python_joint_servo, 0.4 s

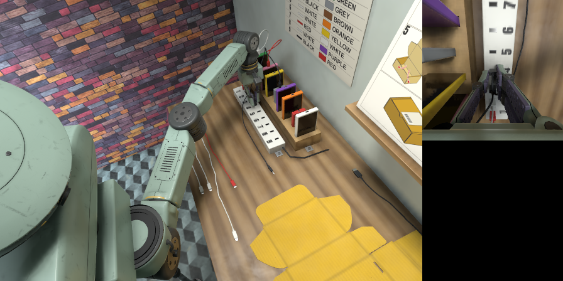R joints -67 97 86 33 85 101 122, 676 520 68, 0 -9 -100, -100 -1 0, 14. Torso joints 596. Base. Camera 425 -255 798, 3 66 -75, 94 -27 -20
arm.servo_j([-1.162, 1.696, 1.504, 0.567, 1.488, 1.761, 2.134])
arm.gripper.move(0.014)
torso.move(0.596)
base.move(0.000, 0.000, 0.000)

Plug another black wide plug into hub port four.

arm.servo_j([-1.158, 1.698, 1.504, 0.559, 1.488, 1.764, 2.139])
arm.gripper.move(0.027)
